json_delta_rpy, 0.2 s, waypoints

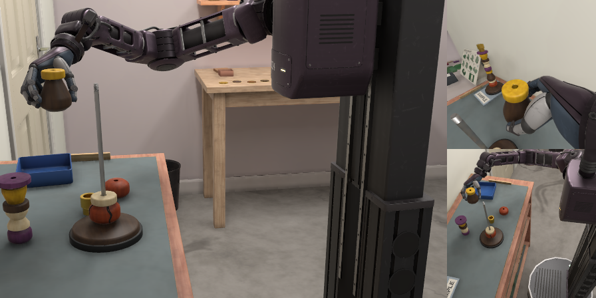R 547 -22 1136, -20 68 -71, 96 29 1, 50, tips 12 7 105, 20 69 105, 5 70 105, -8 35 47, -18 35 43. Base. Camera 477 1033 1359, -22 -93 -30, -97 23 0

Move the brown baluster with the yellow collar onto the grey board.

{"arm": {"position": {"x": 18.9, "y": -12.0, "z": -51.6}, "rotation": {"roll": 0.0, "pitch": 0.1, "yaw": -5.5}, "grip": 0.44, "thumb": {"thumb_x": 1.5, "thumb_y": 18.7, "thumb_z": -2.0}, "index": {"index_x": -0.8, "index_y": -10.4, "index_z": -1.0}, "middle": {"middle_x": -0.2, "middle_y": -9.4, "middle_z": -2.3}, "ring": {"ring_x": -0.1, "ring_y": -0.7, "ring_z": 0.5}, "little": {"little_x": 0.3, "little_y": 0.0, "little_z": 0.0}}, "base": {"forward": -0.1, "left": 0.0, "turn_left": 0.0}}
